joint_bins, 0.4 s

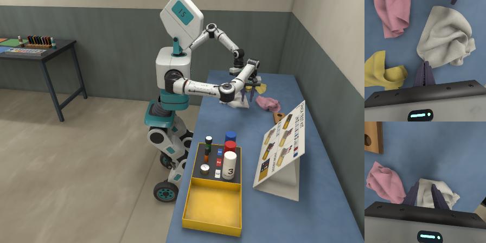R joints 88 20 -76 80 -91 98 -29, 518 -64 70, 1 11 -99, -100 4 0, 42. L joints 121 32 -126 99 -64 59 -6, 493 129 43, 9 -16 -98, -86 -51 0, 2. Torso joints 279. Base. Camera 187 -1520 888, -6 82 -57, 100 6 -1

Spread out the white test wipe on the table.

123 121 120 123 121 125 124 83 129 145 130 136 125 122 112 5 128 128 128 128
